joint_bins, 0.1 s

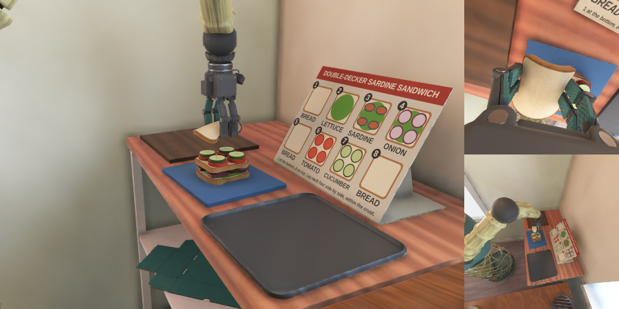R joints 135 11 26 104 -38 -43 54, 734 -84 113, 0 1 -100, -22 -98 -1, 76. Torso joints 672. Base. Camera 40 -897 394, 64 70 -32, 74 -67 0

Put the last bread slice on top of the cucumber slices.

131 133 125 135 124 130 128 173 127 128 128 128
